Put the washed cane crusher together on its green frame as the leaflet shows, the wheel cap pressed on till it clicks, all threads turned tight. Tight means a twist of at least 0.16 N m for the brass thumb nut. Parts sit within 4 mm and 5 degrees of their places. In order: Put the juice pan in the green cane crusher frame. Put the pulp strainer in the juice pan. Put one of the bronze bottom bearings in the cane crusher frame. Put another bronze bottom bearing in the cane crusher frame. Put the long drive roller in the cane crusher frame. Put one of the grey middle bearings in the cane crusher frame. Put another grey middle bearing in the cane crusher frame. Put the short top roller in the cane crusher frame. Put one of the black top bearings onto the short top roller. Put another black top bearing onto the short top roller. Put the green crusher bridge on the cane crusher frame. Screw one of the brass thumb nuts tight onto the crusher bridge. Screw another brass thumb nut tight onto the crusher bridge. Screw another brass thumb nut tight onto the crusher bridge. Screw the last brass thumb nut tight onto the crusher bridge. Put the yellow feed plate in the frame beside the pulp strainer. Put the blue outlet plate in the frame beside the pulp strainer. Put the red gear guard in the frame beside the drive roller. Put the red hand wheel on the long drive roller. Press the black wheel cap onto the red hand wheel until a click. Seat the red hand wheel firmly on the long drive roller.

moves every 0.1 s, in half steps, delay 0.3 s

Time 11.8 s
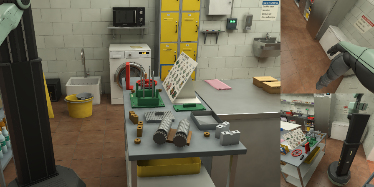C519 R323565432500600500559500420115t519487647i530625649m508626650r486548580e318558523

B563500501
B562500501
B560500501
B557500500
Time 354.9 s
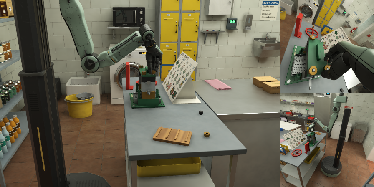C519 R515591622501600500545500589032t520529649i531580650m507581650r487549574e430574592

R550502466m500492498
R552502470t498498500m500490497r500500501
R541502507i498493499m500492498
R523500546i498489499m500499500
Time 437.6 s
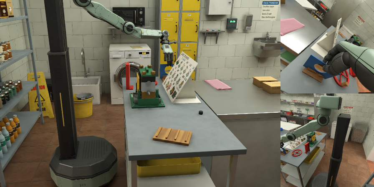C519 R559616769501600493512493401003t520543649i531564650m508566650r487548579e474542769

Rt502519494i498491497m500495497r500500496
Rt502519494i498490497m500494497
Ri498490496r500500497
Ri497489496m499493497r500500497
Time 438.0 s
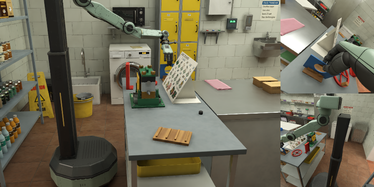C519 R559617769501600493512493401000t520544648i531563650m508564649r487548579e474542769

R500498500r500500497
R500492500i497490496m499493496r500501497
R500486500r500501497
R500478500
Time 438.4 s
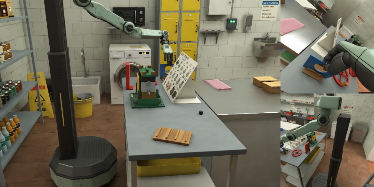C519 R559616769501600493512493401000t520545648i531562650m508564649r487548573e473543769

R500472500r500501497
R500466500
R500460500
R500456500m499494497r500502499
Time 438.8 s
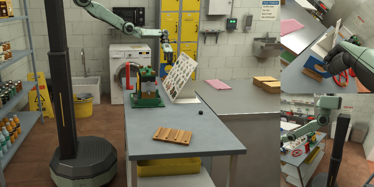C519 R559614769501600493512493401000t520545648i531562650m508564649r487549570e473544769

R498458500
R498474500
hold
hold
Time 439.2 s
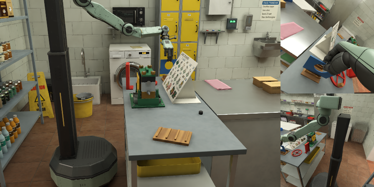C519 R559606769501600493512493401000t519545648i531562650m508564649r486551568e472545769

hold
R500498500r500498501
hold
Rr500498501
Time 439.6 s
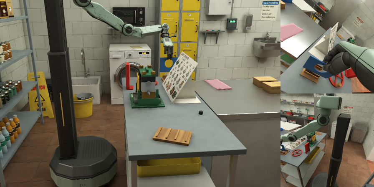C519 R559602769501600493512493401000t519545648i531562650m508564649r486552567e472546769

Rr500498501
Rr500498501
Rr500498501
hold
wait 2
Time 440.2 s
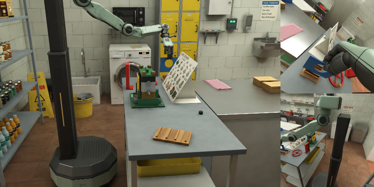C519 R559602769501600493512493401000t519545648i531562650m508564649r487547570e472546769

R499484496502498500500
R498468489502496500500
R494464472502490502500
R489468455503482505500
R484472441505476505500
R483472435505474505500
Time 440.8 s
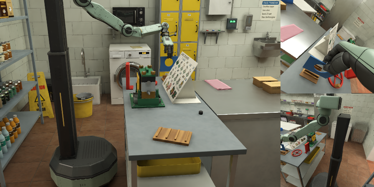C519 R559599769501600494514494401000t519545648i531562650m508564649r487547570e471547768

R482474431503472507500
R482474429505468507500
R481476426505464507500
R482476423505464505500
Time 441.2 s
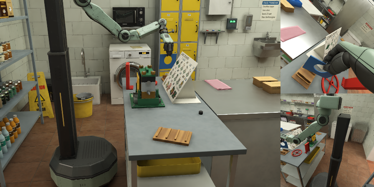C519 R556593757498600497530498405000t519545648i531562650m508564649r487547570e465558759

R480476422505464505500
R480478422507464506500
R480480422507464504500
R480480420505464503500
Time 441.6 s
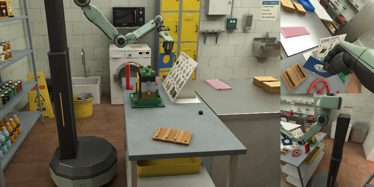C519 R552587741494600500554503416000t519545648i531562650m508564649r487547570e459566748

R479482418505464503500
R477484413506464501500
R474486409506466499500
R474488402505466497500
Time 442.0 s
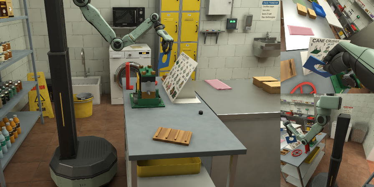C519 R547583723490600502575509435000t519545648i531562650m508564649r487547570e455570736

R473488398505466497500
R471492398503468495500
R471494396504470493500
R471498396502474492500
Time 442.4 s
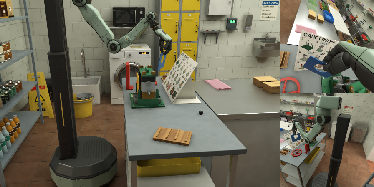C519 R542580704490599504590510458000t519545648i531562650m508564649r487547570e452572723

R471500396500478492500
R471504398500482490500
R471508398500484490500
R469512397498488489500
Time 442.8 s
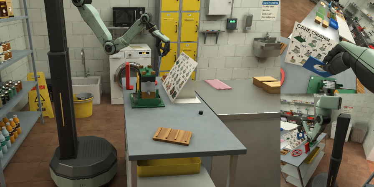C519 R535579678495600504598506482000t519545648i531562650m508564649r487547570e446572706

R470514402498490489500
R475520415498494491500
R480524432497496493500
R485526454
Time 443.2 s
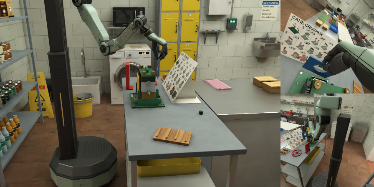C519 R529581655502600503600498493000t519545648i531562650m508564649r487547570e440571695

R492524472498500498500
R495520485
R498512491
R498506498
